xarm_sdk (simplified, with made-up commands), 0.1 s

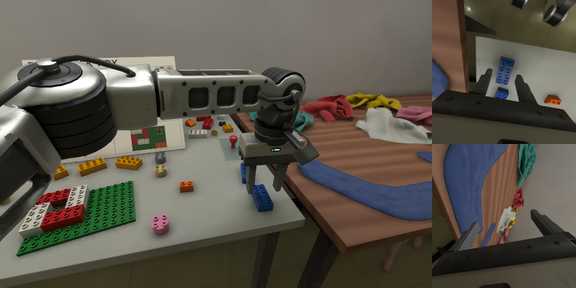R 416 -441 134, 91 0 -42, 38 44 81, 110. L 453 -103 46, 0 0 -100, -14 99 0, 50. Base. Head 0 30. Camera 130 0 336, 87 0 -50, 0 -100 0
right.set_servo_cartesian([415.7, -441.1, 133.6, 117.3, 23.8, 101.8])
right.set_gripper_position(850)
left.set_servo_cartesian([452.8, -103.2, 45.8, 180.0, 0.2, -171.9])
left.set_gripper_position(388)
base.move(0.0, 0.0, 0.0)
head.move(0.0, 30.0)

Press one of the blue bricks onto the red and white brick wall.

right.set_servo_cartesian([415.9, -440.9, 133.3, 117.3, 23.8, 101.8])
left.set_servo_cartesian([453.3, -102.5, 45.6, 180.0, 0.2, -171.9])
base.move(-0.2, 0.0, 0.0)
head.move(-0.1, 30.0)
